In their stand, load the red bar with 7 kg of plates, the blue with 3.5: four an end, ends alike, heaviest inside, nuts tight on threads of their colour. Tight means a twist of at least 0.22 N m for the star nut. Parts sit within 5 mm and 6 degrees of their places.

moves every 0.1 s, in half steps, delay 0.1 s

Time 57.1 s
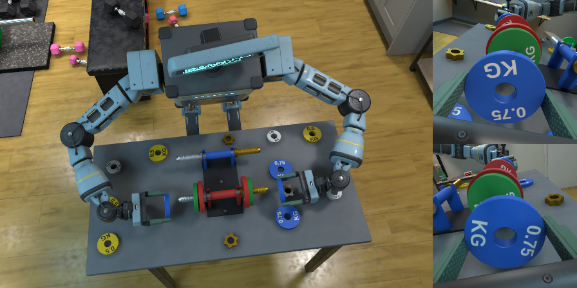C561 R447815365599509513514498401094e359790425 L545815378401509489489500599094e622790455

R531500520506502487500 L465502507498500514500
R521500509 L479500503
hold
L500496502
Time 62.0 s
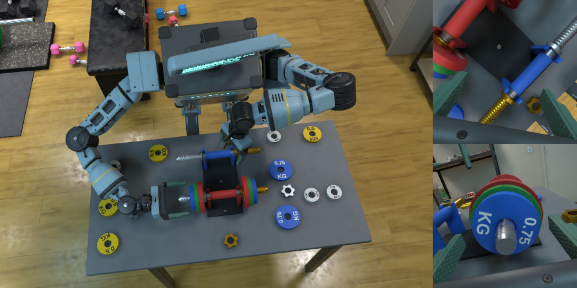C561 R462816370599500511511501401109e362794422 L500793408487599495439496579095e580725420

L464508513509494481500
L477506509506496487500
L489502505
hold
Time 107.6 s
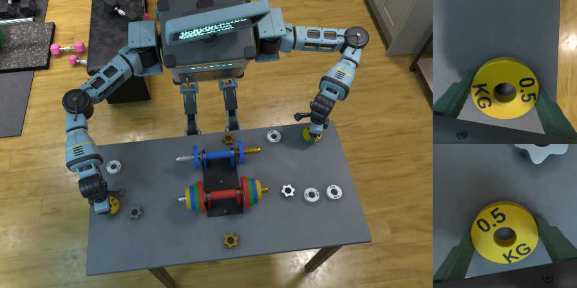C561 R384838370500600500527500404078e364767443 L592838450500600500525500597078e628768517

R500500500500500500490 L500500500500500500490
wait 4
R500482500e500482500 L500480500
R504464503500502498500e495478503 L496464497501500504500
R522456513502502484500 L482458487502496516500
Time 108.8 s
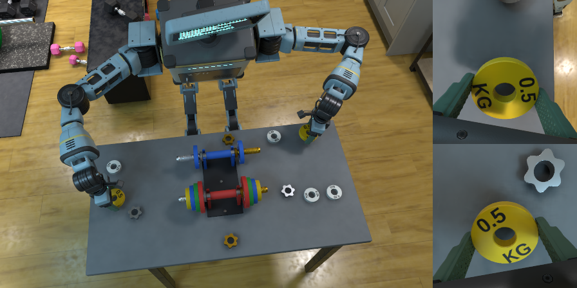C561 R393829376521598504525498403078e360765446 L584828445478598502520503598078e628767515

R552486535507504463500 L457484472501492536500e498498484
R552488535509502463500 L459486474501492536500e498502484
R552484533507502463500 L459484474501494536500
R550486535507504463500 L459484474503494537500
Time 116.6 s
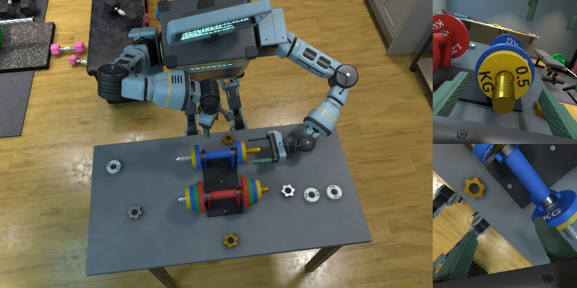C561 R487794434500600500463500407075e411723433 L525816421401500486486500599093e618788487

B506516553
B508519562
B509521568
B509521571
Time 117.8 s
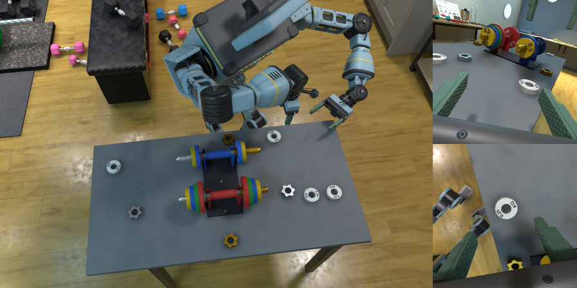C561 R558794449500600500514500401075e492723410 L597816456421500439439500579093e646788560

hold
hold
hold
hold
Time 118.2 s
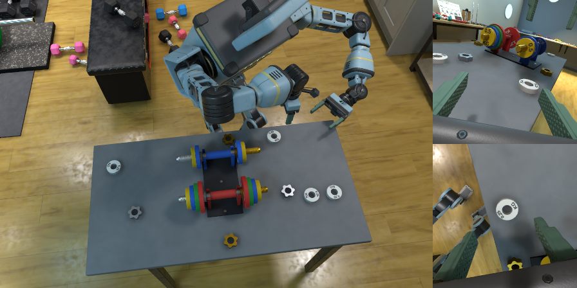C561 R558794449500600500514500401075e493723410 L597816456421500439439500579093e646788561

R500514500
R500532500
R500556500
R500574500
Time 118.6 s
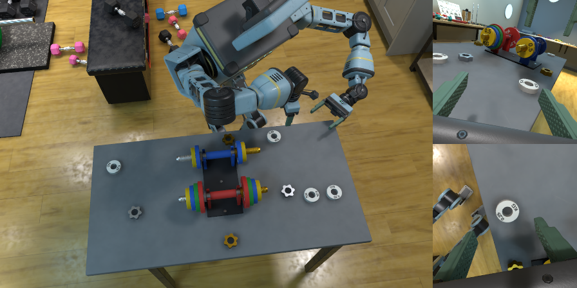C561 R558799449500600500514500401075e494724409 L597816456421500439439500579093e646788561

R500584500
R502582500e527534496
R502562500e520522499
R502538500
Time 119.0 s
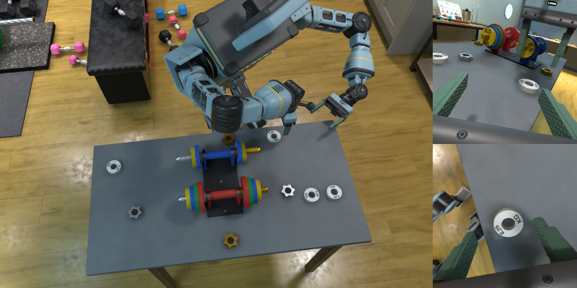C561 R558816449500600500514500401075e500732408 L597816456421500439439500579093e646788561

R500516500
hold
R500500500
R500500500
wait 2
R498500500
R496500499
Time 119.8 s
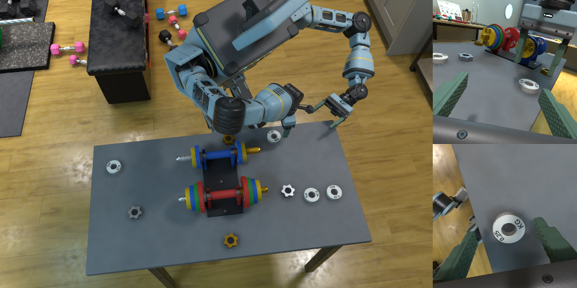C561 R559820449500600500514500401075e501734407 L597816456421500439439500579093e646788561

hold
hold
hold
R492510499
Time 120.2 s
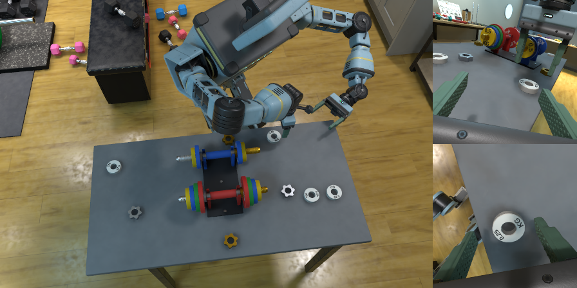C561 R558820449500600500514500401075e501734407 L597816456421500439439500579093e646788561

R484524498
R475542494
R468554496
R476554497
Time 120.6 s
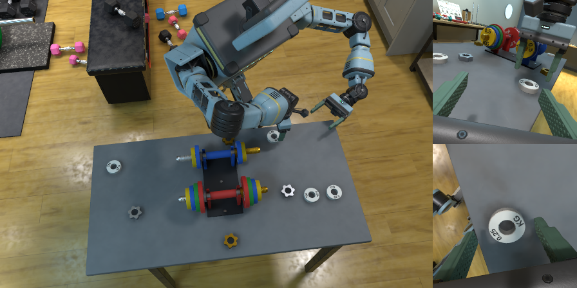C561 R553828448500600500514500401075e500738405 L597816456421500439439500579093e646788561

R488546498
R496536499
R500528500
R500514500
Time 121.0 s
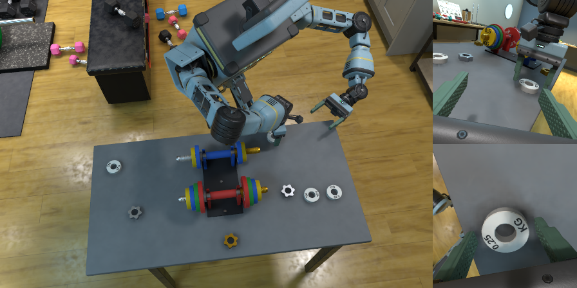C561 R551837447500600500514500401075e501743404 L597816456421500439439500579093e646788561

hold
R500500500
R500500500500500500460
R500500500500500500460
R500500500500500500460
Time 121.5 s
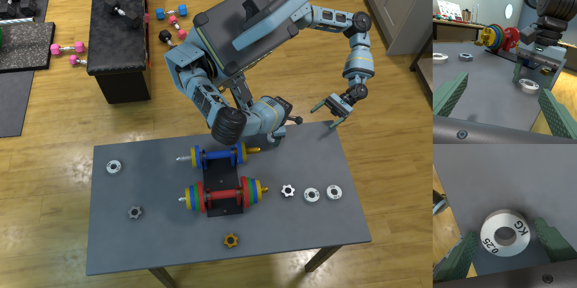C561 R551837447500600500514500401064e501744404 L597816456421500439439500579093e646788561

R500500500500500500460
R500500500500500500490
R500500500500500500490
R500500500500500500490
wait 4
R500496500e500492502 L516498500505500495482
R500492500e498490502 L534494503510500489500
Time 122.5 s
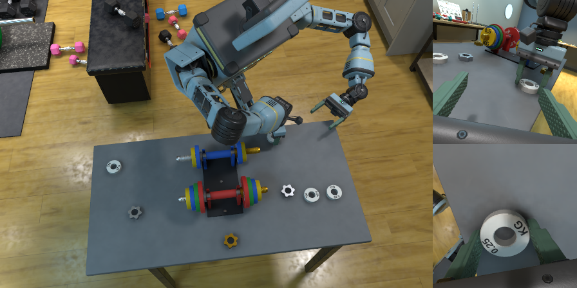C561 R551837447500600500514500401058e501743404 L598816456421501439439499579091e646787561

R500484500e496490501 L558490504515498482500
R500476500e492486501 L578490505522498475500
R500468500e488480500 L589488502524498471500
R500462500e488478502 L591492502524498471500
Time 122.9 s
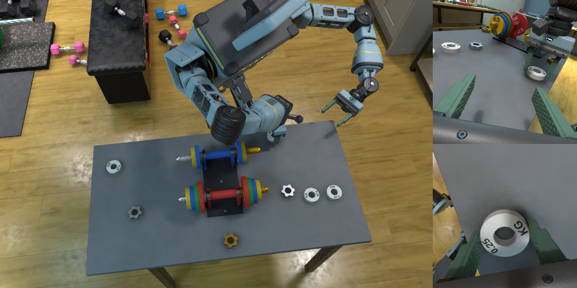C561 R551834447500600500514500401058e500740404 L612814456423521440438499579075e648776562

R502458500e486476502 L593492503524498469500
R500458500e487476504 L593494501526500469500
R500456500e485474504 L593494499526500471500
R500454500 L593496497524498471500
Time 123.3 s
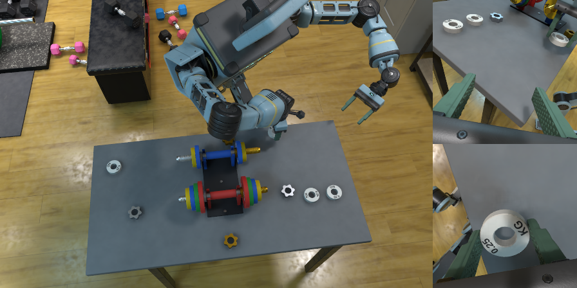C561 R551826447500600500514500401058e498736405 L630813457430546445437498578075e649769560

R500454500 L595498497524498469500
R500452500 L593500497524498469500
R500452498 L594502493524498469500
R502452500 L594504491526498469500
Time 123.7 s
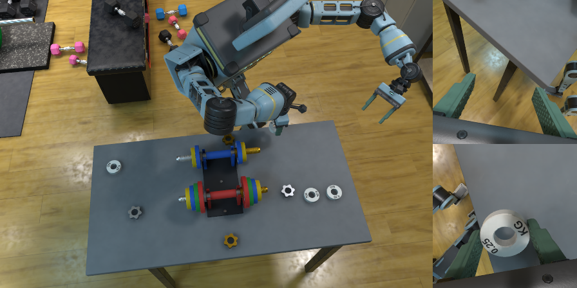C561 R551816447500600500514500401058e494731405 L650812456444569455436498577075e649762550

R502454500 L586506490526500469500
R500452500 L576508490524500469500
R500452500e485476508 L562508490524500469500
R500452500 L548506488524498469500
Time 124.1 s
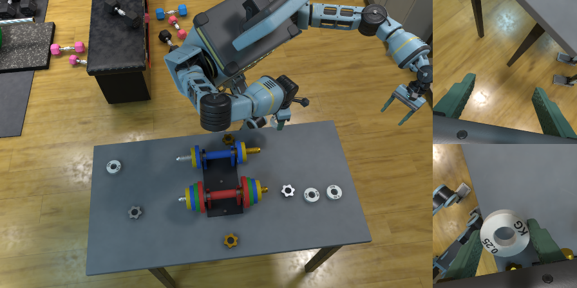C561 R551805448500600500514500401058e491727406 L670813454462587469435498576075e646758534

R500456500e490494501 L526508487524498469500e479476449
R500462500e493508493 L504512488524500469500
R500470498e495506495 L472512486524500471500
R500476498 L447516487522500473500
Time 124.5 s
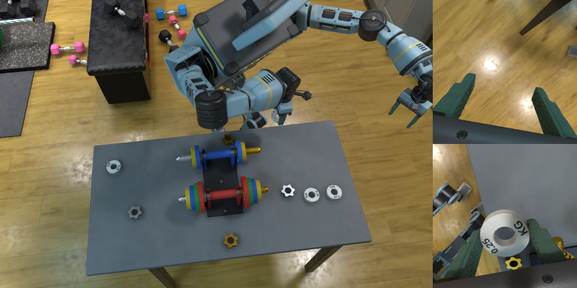C561 R551796448500600500514500401058e488725407 L676815452484598487434499575075e642753523

R500482500 L453520491515500480500
R500486502 L470522496510500489500
L486516500505500495500
hold
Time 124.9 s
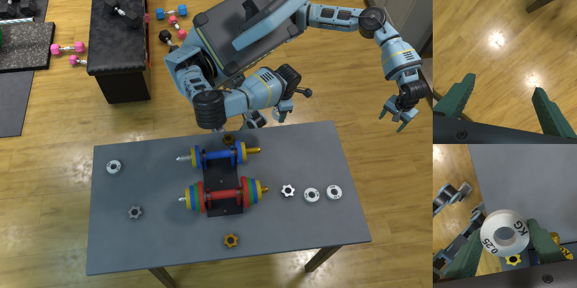C561 R551792447500600500514500401058e487724407 L666820450500600500433500575075e640748521

L500500500
hold
hold
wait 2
R500498500 L498500498
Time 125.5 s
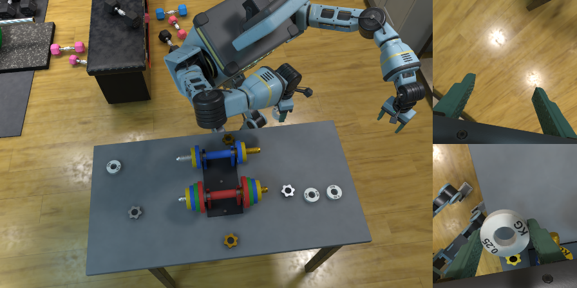C561 R551792447500600500514500401058e487724407 L666820450500600500433500575075e640748521

hold
hold
hold
B499499496
B498496487
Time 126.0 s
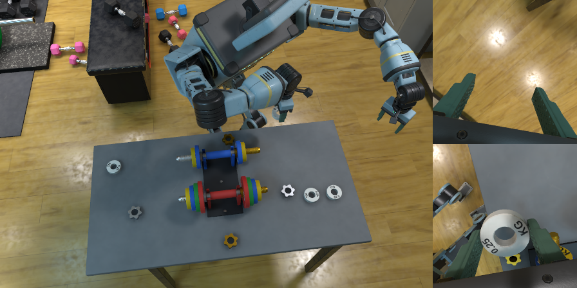C561 R551792447500600500514500401058e487724407 L666820449500600500434500575075e640748520

B496492473
B494488459
B492485448
B490482439
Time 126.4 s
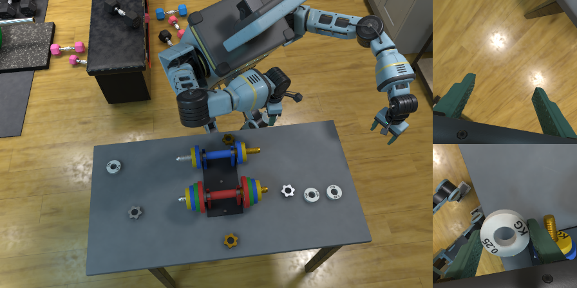C561 R539792443500600500504500400058e475724408 L653820434500600500441500581075e636748510

B489481432
B489480428
B489480428
B489480430
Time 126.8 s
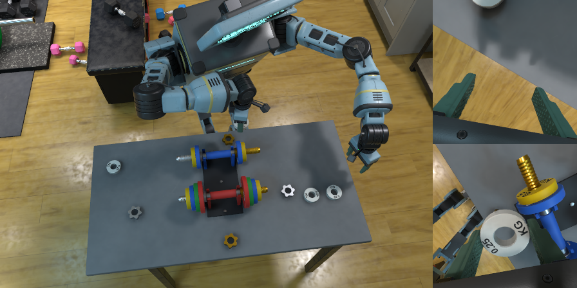C561 R506792436500600500481500402058e432724419 L615820400500600500462500592075e614748476

B489482435
B491484443
B493487453
B495490465
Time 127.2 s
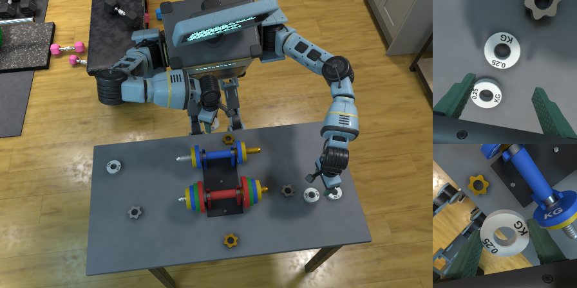C561 R483792436500600500465500406058e410724429 L585820383500600500477500597075e599748460

B497494479
B499498492
hold
hold
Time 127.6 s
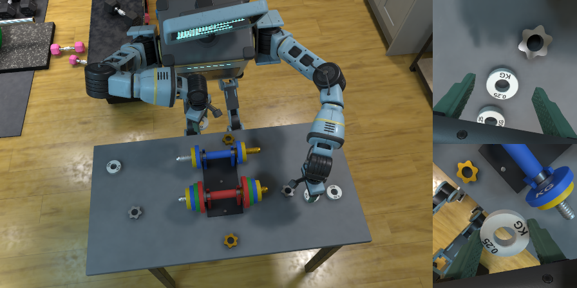C561 R476792437500600500460500408058e400724436 L575820379500600500482500598075e590748452

hold
hold
L508510503
L518526504
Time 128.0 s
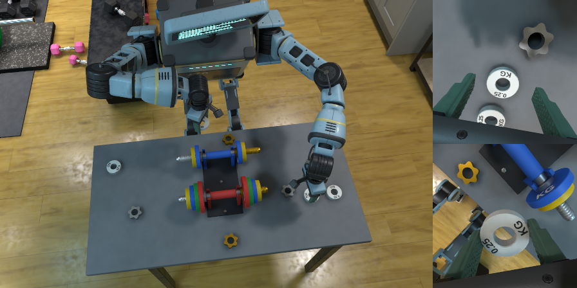C561 R476792437500600500460500408058e400724436 L575821379500600500482501598075e591749453

L525544508
L527554508e518538502
L521552507e514540502
L512544504
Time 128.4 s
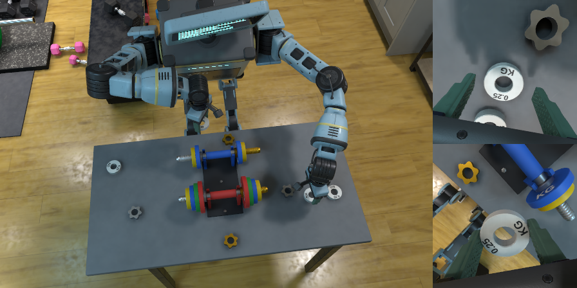C561 R476792437500600500460500408058e400725436 L581832380500600500482500598075e594756453

L504534501500500500500
L500530502
L500514500
L500504500
